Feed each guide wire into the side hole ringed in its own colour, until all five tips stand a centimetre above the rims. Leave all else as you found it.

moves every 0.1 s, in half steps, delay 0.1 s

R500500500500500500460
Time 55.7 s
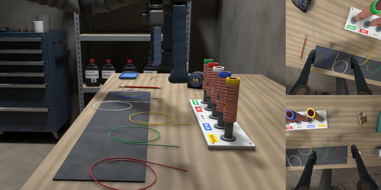C515 R514526382500600500507500400124e462476318 L510538484500600500507500400124e446486535

R493510524500498500460 L498500522
R480528563500494500460 L496500555
R468548600500492500460 L493500586
R465562618500490500460 L492500601
R465572615500490500460e522552577 L491500603
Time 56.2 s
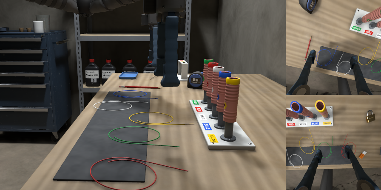C515 R510534397500600500511500401081e465480326 L509537497500600500507500400124e441485541

R467582610500490500460e516562578 L492500605
R469590602500490500460 L493500607
R472598593502490499460 L492500605
R475606583502490499460 L492500605e461502533
R476608573502490499460 L492500605
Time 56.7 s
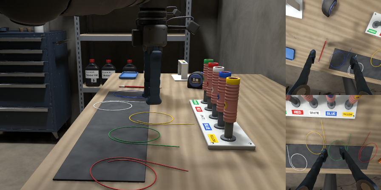C515 R504551416500600500518500402025e467493342 L508537517500600500507500400124e432485550

R483590555502492499474 L494500584
R489560534 L497500552
R496528514
R500510504 L500500504
hold
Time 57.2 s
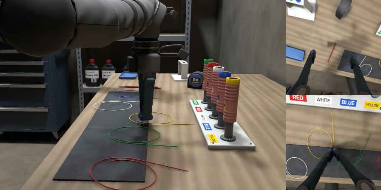C515 R502564423500600500521500402000e465501348 L507538528500600500507500400124e429485553

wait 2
R500500500
R499504503
R497508506500498500500
R498510508
R497512506
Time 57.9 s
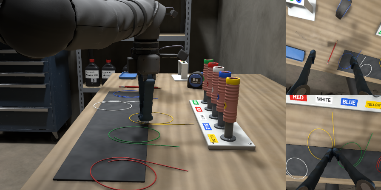C515 R502565424500600500522500402000e465501349 L507537528500600500507500400124e429485553

R499512503
R498512501
R500512500
R500512500
R500514500
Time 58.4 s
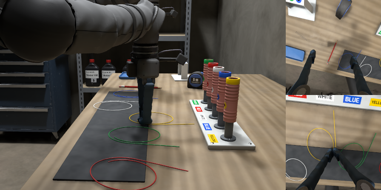C515 R501567425500600500522500402000e465503349 L507537528500600500507500400124e429485553

R500500500
hold
hold
hold
hold
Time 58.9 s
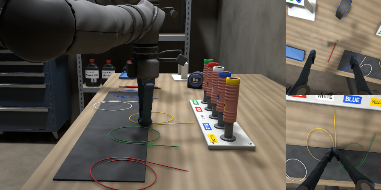C515 R501567425500600500522500402000e465502349 L507537528500600500507500400124e429485553

hold
R500502500
R498504501
R494504501498500501500
R485504502
R471504502
R463504502500500500500
R463504502
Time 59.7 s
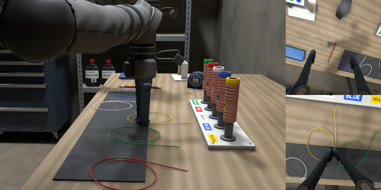C515 R498567425500600500522500402000e465502349 L507537528500600500507500400124e429485553

R467504502
hold
R488500500499502503511
R497494499499504503500
R509486500500508500500
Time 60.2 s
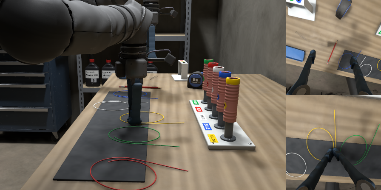C515 R494567425500600500521500402000e464502347 L507537528500600500507500400124e429485553

R544486501500510500500
R579490502500512500500
R601496501500512500500
R598498500500510500500
R575498500
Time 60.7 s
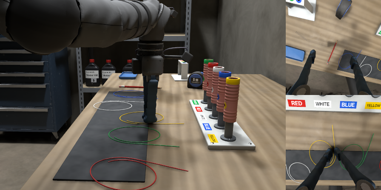C515 R509565425499600499513500401011e467499354 L507537528500600500507500400124e429485553

R546498500501504497500
R521500500
hold
hold
hold
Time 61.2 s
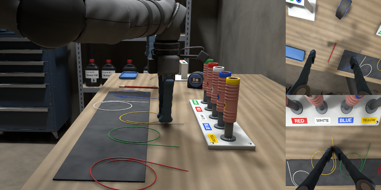C515 R514565425500600500512500401011e467498356 L507537528500600500507500400124e429485553

R505512497500502500500
R509522495500506500500
R504524495
R495516496
R483506498
R475504496
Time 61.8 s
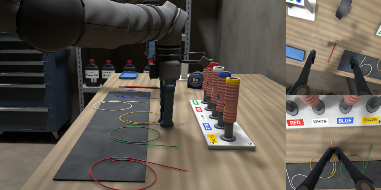C515 R515568424500600500509500400011e467500356 L507537528500600500507500400124e429485553

R475504496
R481506499
R490506499499500503489
hold
hold
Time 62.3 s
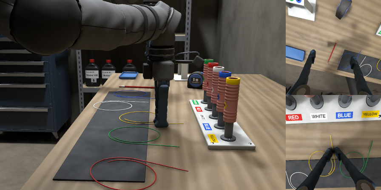C515 R511568424500600500509500400003e466501354 L507537528500600500507500400124e429485553

hold
R500502500
R500494500
R499478498499500498500e502496495
R503444496499502487500
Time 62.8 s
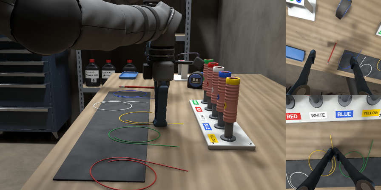C515 R511566424500600500509500400000e466500354 L507537528500600500507500400124e429485553

R510412492500504475500
R519394480501508465500
R529396466502508462500
R542424443502510462500
R551460424500508463500
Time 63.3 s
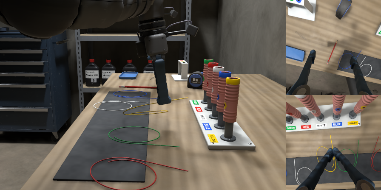C515 R516548417525597500503499400000e467493343 L507537528500600500507500400124e429485553

R556504412500508463500
R553536409500508463500
R544558419501508465500
R533562431500508468500
R522552453500506475500
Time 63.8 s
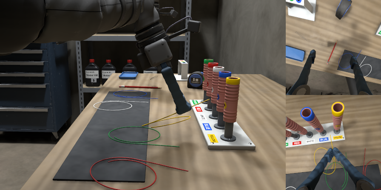C515 R526554402546589498497499400000e460499327 L507537528500600500507500400124e429485553

R513534470500504484500
R507518484501502490500
hold
hold
hold
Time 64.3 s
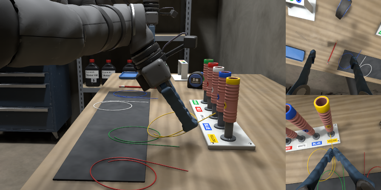C515 R527559398553585497495500400000e456503324 L507537528500600500507500400124e429485553

hold
R507484501
R514468501
R522468502
R523482501
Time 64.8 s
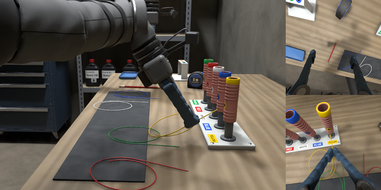C515 R529555398553585497495500400000e457501324 L507537528500600500507500400124e429485553

R523498501
R527500499499500498500
R529494498499500489500
R533488498499500478500
R533484498500500470500
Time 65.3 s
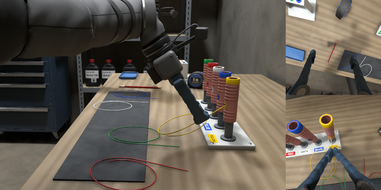C515 R535554397557582497495499400000e458501326 L507537528500600500507500400124e429485553

R536484499499500466500
R536484499499500466500
R531484499498498467500
R521486500500498475500
hold
